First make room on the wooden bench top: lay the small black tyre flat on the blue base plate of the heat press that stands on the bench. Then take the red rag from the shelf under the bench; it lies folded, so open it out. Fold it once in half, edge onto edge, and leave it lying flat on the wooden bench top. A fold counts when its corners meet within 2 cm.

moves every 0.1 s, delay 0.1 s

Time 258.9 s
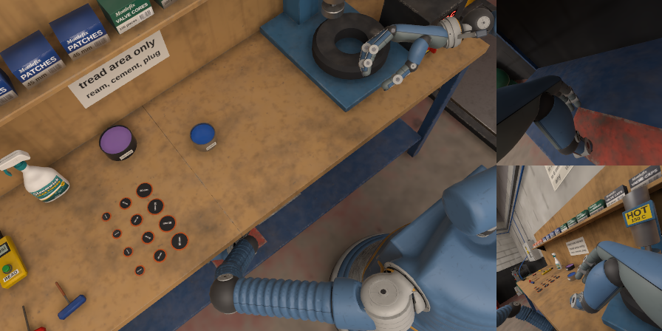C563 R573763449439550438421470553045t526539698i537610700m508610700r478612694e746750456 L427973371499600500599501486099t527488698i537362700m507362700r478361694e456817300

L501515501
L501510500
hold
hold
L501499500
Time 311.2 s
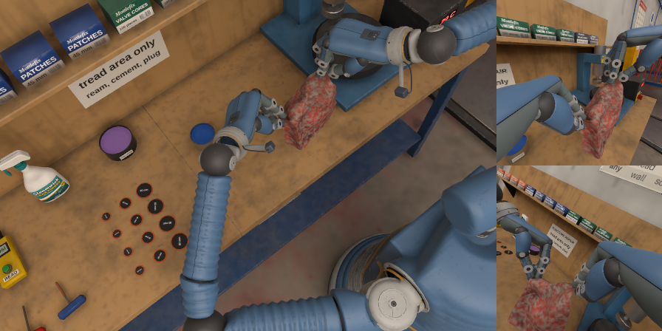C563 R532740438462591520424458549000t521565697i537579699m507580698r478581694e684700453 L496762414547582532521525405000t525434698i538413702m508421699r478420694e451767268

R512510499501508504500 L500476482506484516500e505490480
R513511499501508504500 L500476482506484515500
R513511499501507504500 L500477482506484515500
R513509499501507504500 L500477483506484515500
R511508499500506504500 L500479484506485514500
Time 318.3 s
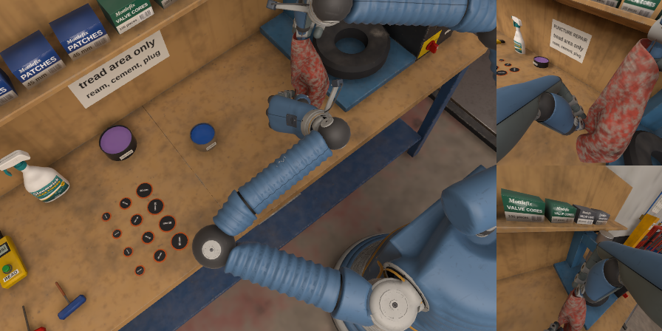C563 R515723461479597510523495597000t521565698i537579699m507579698r478581694e628691423 L510780444519568571598490484000t525434698i538413702m508421699r478420694e456757319

hold
hold
hold
hold
hold
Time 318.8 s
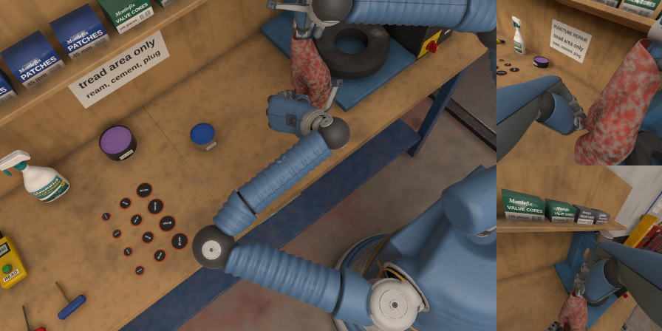C563 R515723461479597510523495597000t521565698i537579699m507579698r478581694e628691423 L510780445519568571598490484000t525434698i538413702m508421699r478420694e456757319

L501499499500499500500
hold
hold
L502499500500500500500
hold
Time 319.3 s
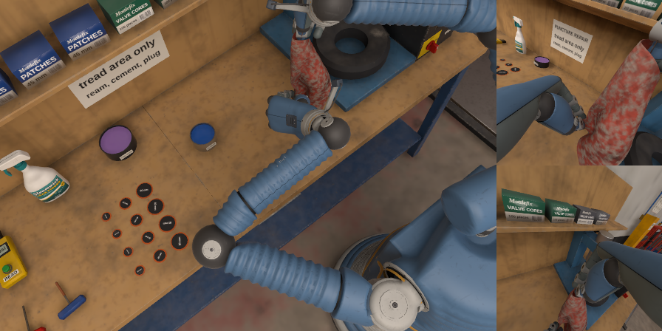C563 R515723461479597510523495597000t521565698i537579699m507579698r478581694e628691423 L510780444518568571598490485000t525434698i538413702m508421699r478420694e456757319

hold
hold
hold
hold
hold
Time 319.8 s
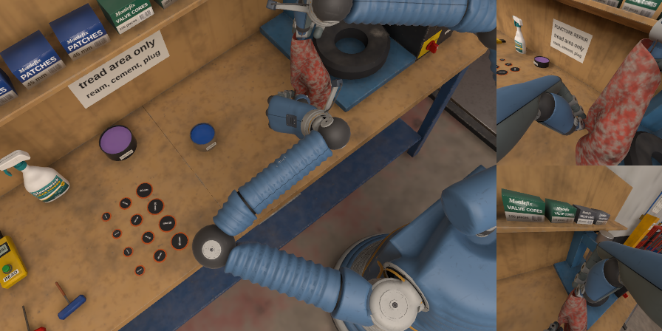C563 R515723461479597510523495597000t521565698i537579699m507579698r478581694e628691423 L510780444519568571598489484000t525434698i538413702m508421699r478420694e456757319

hold
hold
hold
hold
hold
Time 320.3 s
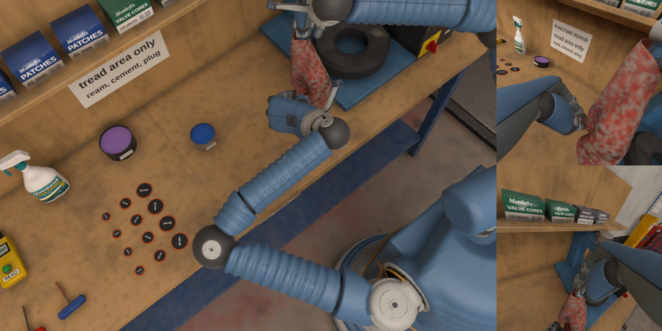C563 R515723461479597510523495597000t521565698i537579699m507579698r478581694e628691423 L510780444519568571598489484000t525434698i538413702m508421699r478420694e456757319

hold
hold
hold
hold
hold
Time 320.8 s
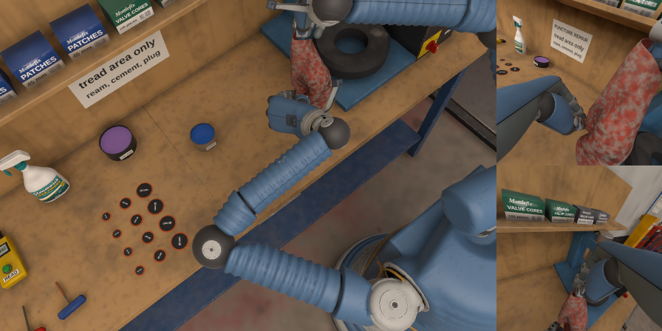C563 R515723461479597510523495597000t521565698i537579699m507579698r478581694e628691423 L510780444519568571598489484000t525434698i538413702m508421699r478420694e456757319

hold
L501498499t504476491i498519493m500503498r500498500
Lt503485494i499513495m500500499
L501498498t502504499i499494500m500494499r500490500
L501498497t502502500i499501498m499494501r500495500
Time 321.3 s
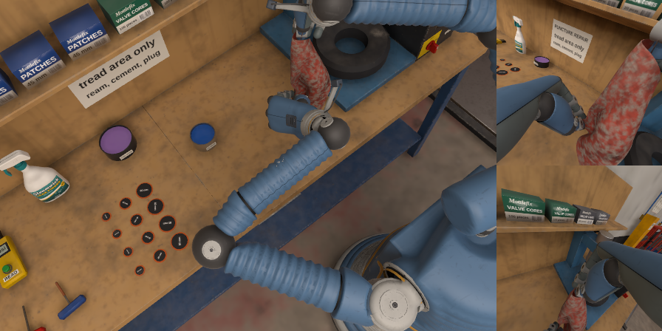C563 R515723461479597510523495597000t521565698i537579699m507579698r478581694e628691423 L510780444519568571598489484000t525434698i538413701m508420698r478418694e456757319

L501498496t502511500i499491498m500493500r500490500
L501498496t501521500i500483498m500486501r500485500
L500498494501502500500t500527500i500481500m500478501r501486499
L499498490501504500500t500517500i500484500m500481501r500489499
L496496483502507501500t500506500i500493500m500487500r500489500
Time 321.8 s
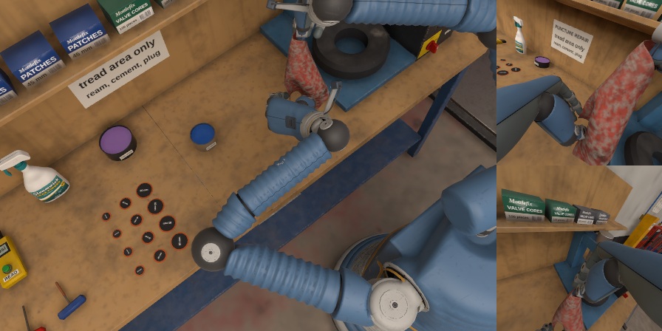C563 R515723461479597510523495597000t521565698i537579699m507579698r478581694e628691423 L510780443519567571598490484036t527458698i537395699m507399699r479399693e455757318

R502499498 L492495476504511501500i500497500m500495500e486520449
R503499497499501500500 L486494471505516501500t500499500e485527430
R504499494498501501500 L479495468506519500500e486534412
R506499492496502501500 L471497469507522500500e493535403
R508499489495503502500e499499498 L466497472508523501500e499534402
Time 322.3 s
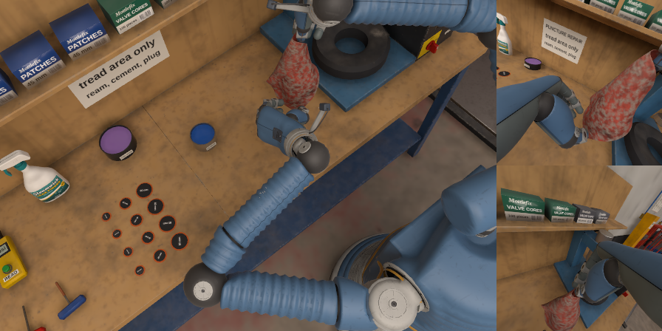C563 R515723460479597509523496597000t522565698i537579699m507579698r478581694e628691423 L505779433532564570593492465044t527461698i537390700m507391699r478389693e450763297

R509499487494503502500e500497495 L461498476509523501500
R510499486493504502500e501496494 L458498479509523501500
R510499485492504502500e500499496 L457498481509522501500
R509500486492504502500 L458497482508520501500
R508500487493503502500 L460497484508518501500
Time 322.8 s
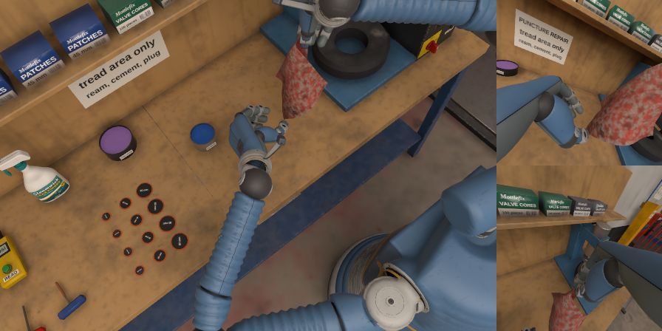C563 R518724454475597501528507596000t522565697i537579699m507579698r478581694e632688422 L489779423556557560574499433044t527460698i537390700m507391699r478389693e452776258

R508499488494503502500 L463497485507516501500
R507499490495502501500 L470498488506512501500
R506499492 L479498491505509500500
R504499495497501500500 L488498495
hold
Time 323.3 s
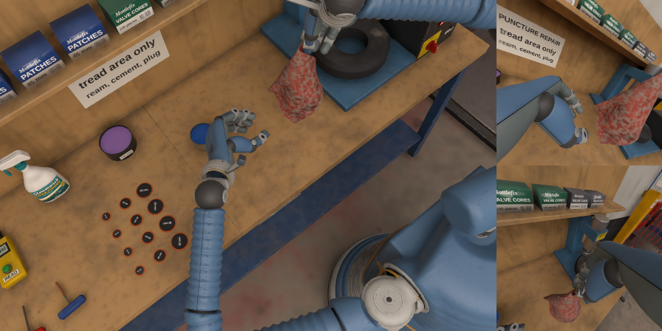C563 R520724450473596496531513594000t522565697i537579699m507579698r478581694e633688423 L478778418566553553560505420044t527460698i537390700m507391699r478389693e454778251

hold
hold
hold
hold
hold
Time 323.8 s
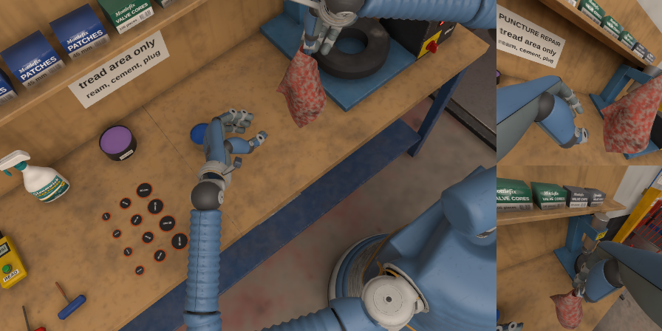C563 R520724449473596494531514594000t522565697i537579699m507580698r478581694e633688423 L477778418566553553560505420044t527460698i537390700m507391699r478389693e455778251

hold
hold
hold
hold
hold
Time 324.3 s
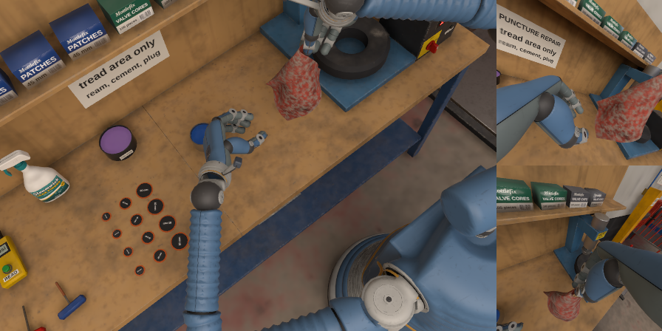C563 R520724449473596495531514594000t522565697i537579699m507580698r478581694e633688423 L477778418566553553560505420044t527460698i537390700m507391699r478389693e454778251

hold
hold
hold
L503498500
hold
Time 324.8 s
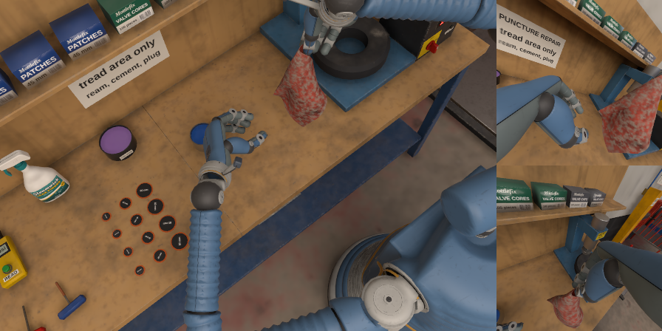C563 R520724449473596495531514594000t522565697i537579699m507580698r478581694e633688423 L478778418566553553560505420044t527460698i537390700m507391699r478389693e455778251

hold
hold
L501498500
hold
hold
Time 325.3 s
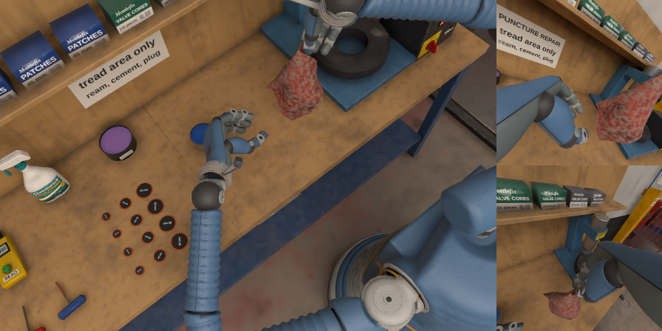C563 R520724449473596495531514594000t522565697i537579699m507580698r478581694e633688423 L478778418566553553560505420044t527460698i537390700m507391699r478389693e454778251

L502498500
hold
hold
hold
hold
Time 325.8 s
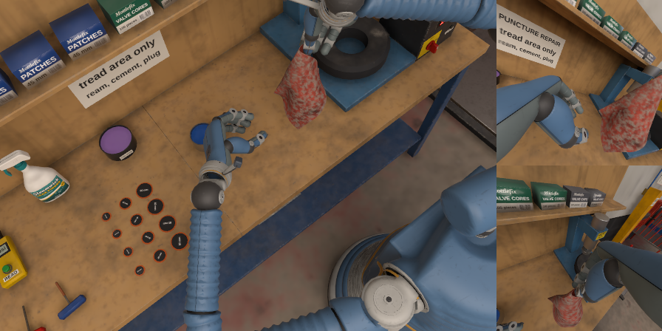C563 R520724449473596495531514594000t522565697i537579699m507580698r478581694e633688423 L478778418566553553560505420044t527460698i537390700m507391699r478389693e454778251

hold
hold
hold
hold
hold
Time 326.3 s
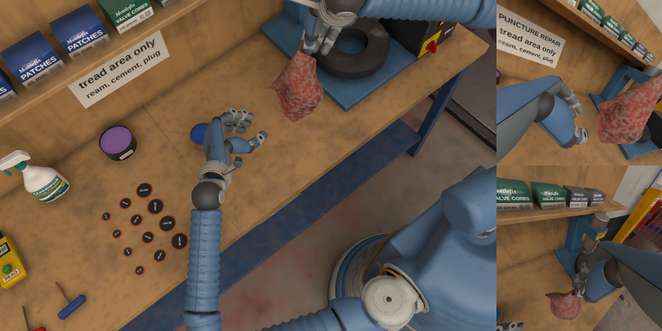C563 R520724449473596495531514594000t522565697i537579699m507580698r478581694e633688423 L478778418566553553560505420044t527460698i537390700m507391699r478389693e454778251

hold
hold
hold
hold
hold
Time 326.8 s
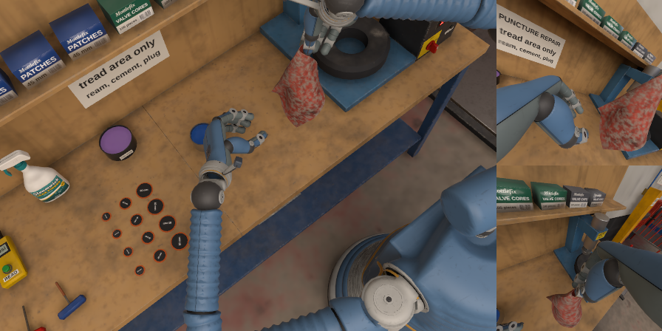C563 R520724449473596495531514594000t522565697i537579699m507580698r478581694e633688423 L478778418566553553560505420044t527460698i537390700m507391699r478389693e454778251

hold
hold
hold
hold
hold
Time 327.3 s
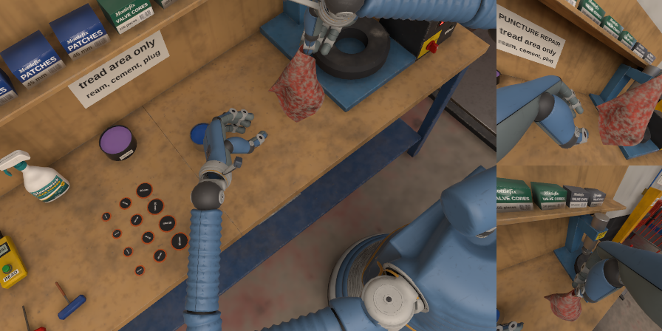C563 R520724449473596495531514594000t522565697i537579699m507580698r478581694e633688423 L478778418566553553560505420044t527460698i537390700m507391699r478389693e454778251

hold
hold
hold
hold
hold
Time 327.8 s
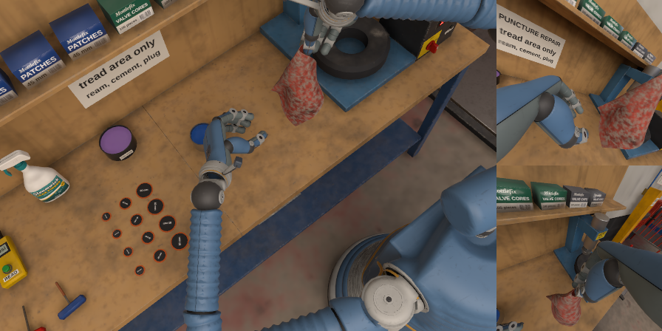C563 R520724449473596495531514594000t522565697i537579699m507580698r478581694e633688423 L478778418566553553560505420044t527460698i537390700m507391699r478389693e454778251

hold
hold
hold
hold
hold
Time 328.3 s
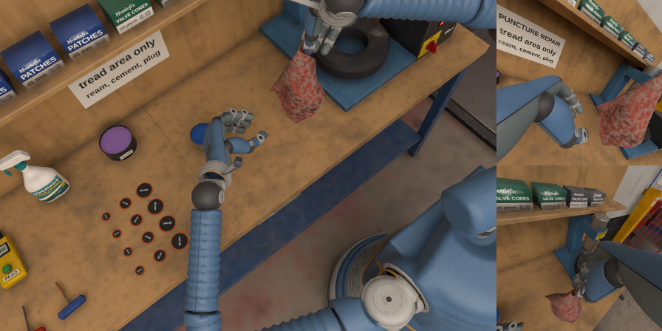C563 R520724449473596495531514594000t522565697i537579699m507580698r478581694e633688423 L478778418566553553560505420044t527460698i537390700m507391699r478389693e454778251

hold
hold
hold
hold
hold
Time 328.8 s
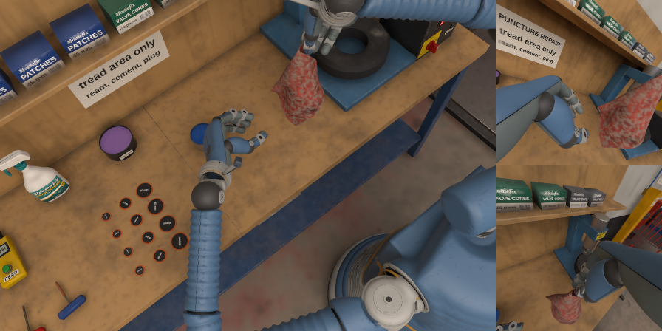C563 R520724449473596495531514594000t522565697i537579699m507580698r478581694e633688423 L478778418566553553560505420044t527460698i537390700m507391699r478389693e454778251

hold
hold
hold
hold
hold
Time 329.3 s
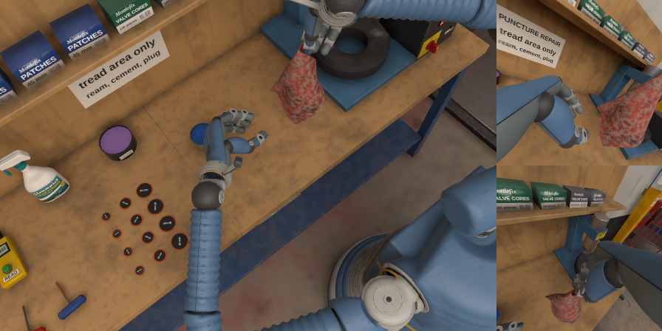C563 R520724449473596495531514594000t522565697i537579699m507580698r478581694e633688423 L478778418566553553560505420044t527460698i537390700m507391699r478389693e454778251

hold
hold
hold
hold
hold
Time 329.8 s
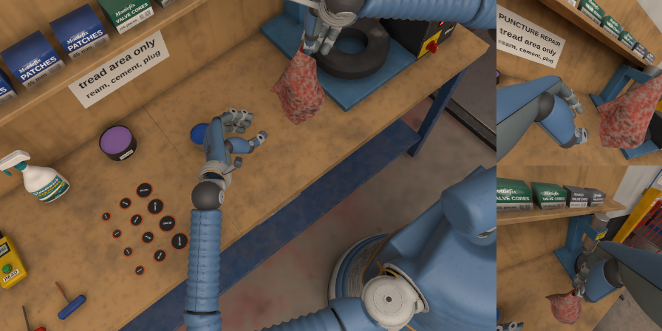C563 R520724449473596495531514594000t522565697i537579699m507580698r478581694e633688423 L478778418566553553560505420044t527460698i537390700m507391699r478389693e454778251

hold
hold
hold
hold
hold
hold
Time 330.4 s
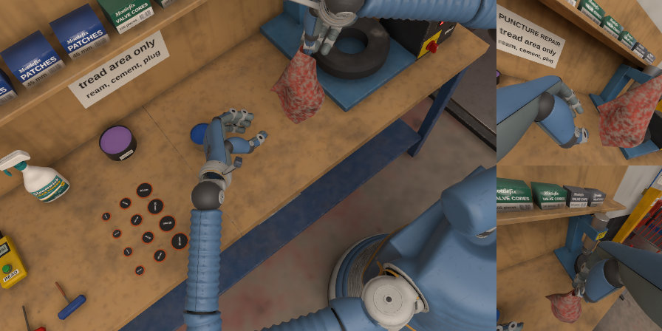C563 R520724449473596495531514594000t522565697i537579699m507580698r478581694e633688423 L478778418566553553560505420044t527460698i537390700m507391699r478389693e454778251

hold
hold
hold
hold
hold
hold
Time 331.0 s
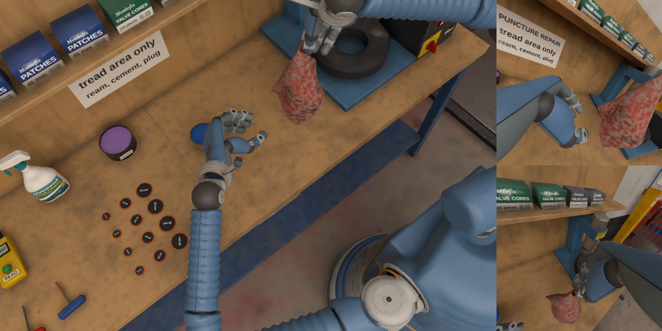C563 R520724449473596495531514594000t522565697i537579699m507580698r478581694e633688423 L478778418566553553560505420044t527460698i537390700m507391699r478389693e454778251

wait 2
R502498499500498500500
R502498498500495500500
R503498497500490500500
R503499496500486501500
R504499496500482501500
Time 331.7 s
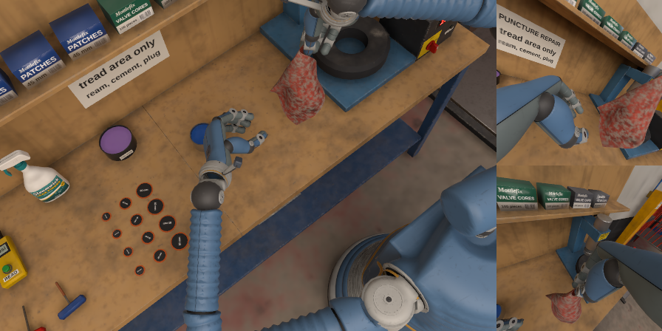C563 R520724448474596492523514596000t521565697i537579699m507580698r478581694e635688425 L478778418566552553560505420044t527460698i537390700m507391699r478389693e454778251

R503499495500479501500
R503498494499477500500
R503498493499476500500
R502498493499476500500
R502499493499476501500
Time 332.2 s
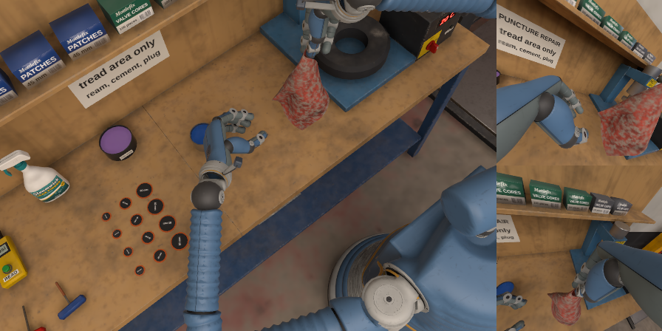C563 R520724446478596485491514599000t521565697i537578699m507580698r478581694e643690433 L478778418566553553560505420044t527460698i537390700m507391699r478389693e454778251

R502498493499476501500
R503498494499475501500
R503498493499475501500
R503499494500476501500
R502499493500476501500
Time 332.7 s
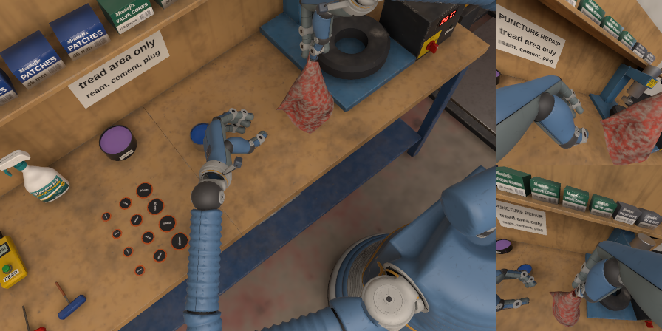C563 R521724442484596478458514590000t521565697i537578699m507580698r478581694e649694442 L478778418566553553560505420044t527460698i537390700m507391699r478389693e455778251

R502499493499476501500
R502499492499476500500
R501498493499476500500
R501498493499476500500
R501498492499476501500
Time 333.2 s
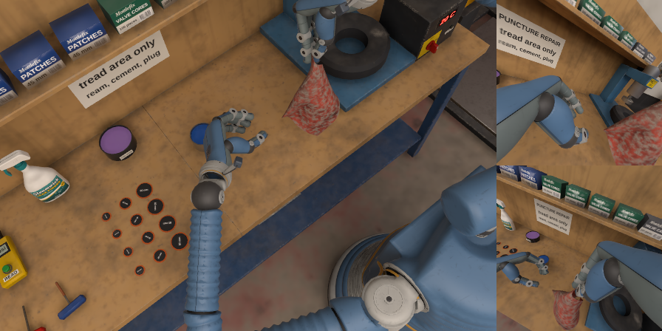C563 R521724439493596474430514570000t520565697i537578699m507580698r478581694e649700448 L478778418566553553560505420044t527460698i537390700m507391699r478389693e455778251

R502499492499476501500
R502499492499476501500
R502498492499476501500
R502499492500476500500
R502499491500476500500
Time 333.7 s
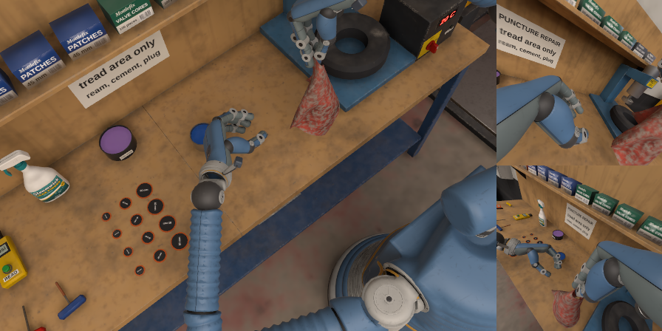C563 R522724436502596473411514542000t520566697i537577699m507581699r478581694e646706453 L478778418566553553560505420044t527460698i537390700m507391699r478389693e455778251

R502499492500476500500
R501499492499478500500
R502499493499481500500
R502499495499485500500
R502499496499490500500
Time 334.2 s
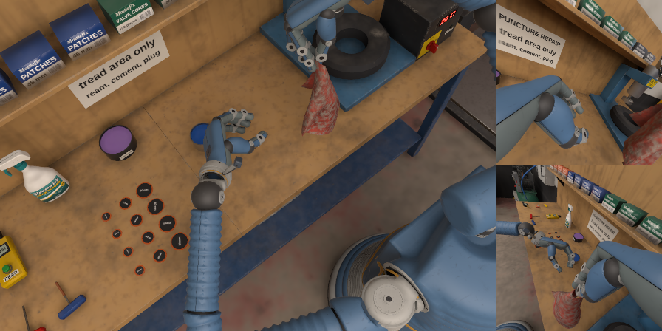C563 R522724434510596474402514516000t520566697i537577699m507581699r478581694e640710454 L478778418566553553560505420044t527460698i537390700m507391699r478389693e455778251

R502499497500494500500
hold
R502498499
hold
hold
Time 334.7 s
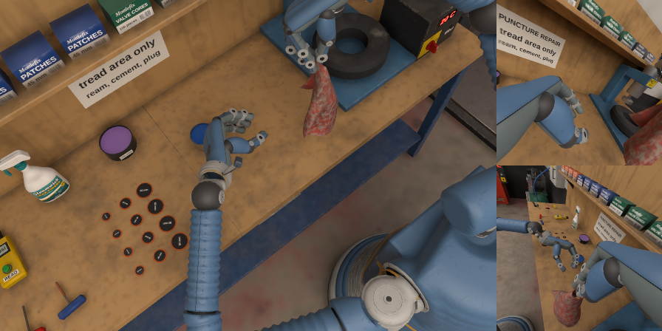C563 R522724433512596475401514509000t520566697i537577699m507581699r478581694e638711454 L478778418566553553560505420044t527460698i537390700m507391699r478389693e455778251

hold
hold
hold
hold
hold
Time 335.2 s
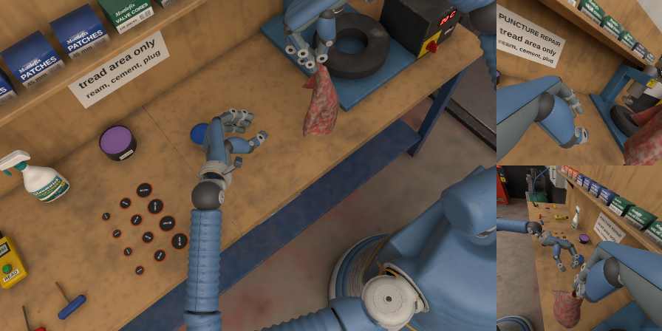C563 R522724433512596475401514509000t520566697i537577699m507581699r478581694e638711454 L478778418566553553560505420044t527460698i537390700m507391699r478389693e455778251

L502498500
L504496502501502500500
L506494505502504500500
L510491511503508500500
L513488516503512499500
L518485522504516498500e488512544
Re494502498 L522482526505519497500e488516553
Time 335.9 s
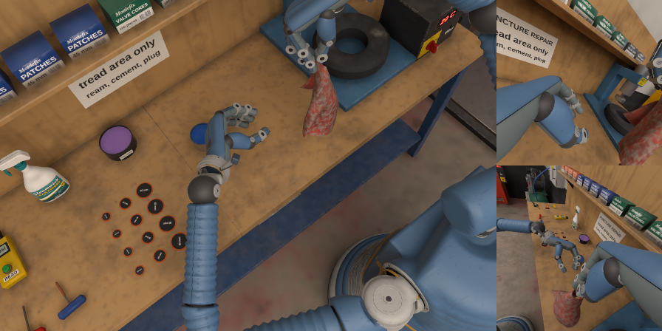C563 R522724433512596475401514509000t520566697i537577699m507581699r478581694e638711454 L482775422573550547550507414044t527460698i537390700m507391699r478389693e452779259

L524481528507521497500
L525478529508522497500
L526479529507522497500
L527479530507521497500e497516573
L527479530507521497500e501515575
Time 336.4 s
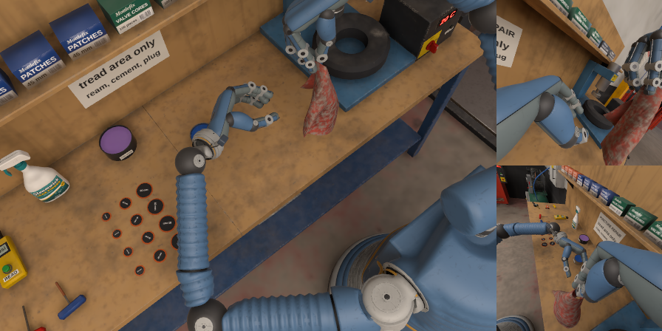C563 R522724433512596475401514509000t520566697i537577699m507581699r478581694e638711454 L492767433586544525521514403044t527460698i537390700m507391699r478389693e449785284

L527479530507520497500e505513577
L525482527506519497500
L522484524505516498500
L517487517504512498500
L512490512503508499500
